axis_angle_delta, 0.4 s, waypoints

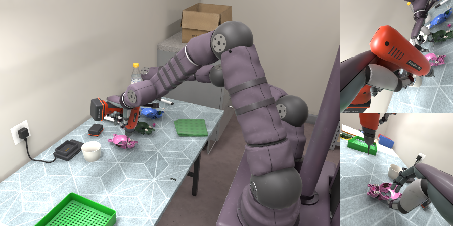R 733 -221 753, -5 40 -92, 46 82 33, 22, tips 15 24 140, 24 60 140, 7 60 141, -9 32 70, -22 32 63. L 672 -22 905, 37 12 -92, -74 64 -22, 0, tips 53 -41 130, 20 -39 133, 5 -25 73, -9 -22 68, -19 -20 76. Camera 85 770 1505, 35 -79 -50, -91 -42 2

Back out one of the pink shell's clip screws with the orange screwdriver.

right position: 0.0 0.0 0.0; gripper: 2.2; thumb: -0.1 -0.1 -0.1; index: 0.0 0.0 0.0; middle: 0.0 0.0 -0.1; ring: 0.0 0.0 0.0; little: 0.0 0.0 0.0
left position: 0.1 0.6 0.6; rotation: -0.32 0.22 0.92 21.2; thumb: 1.2 -0.6 -0.7; index: 0.1 0.0 0.0; middle: -0.1 -0.4 -0.3; ring: -0.1 -0.3 -0.3; little: 0.1 0.2 -0.5
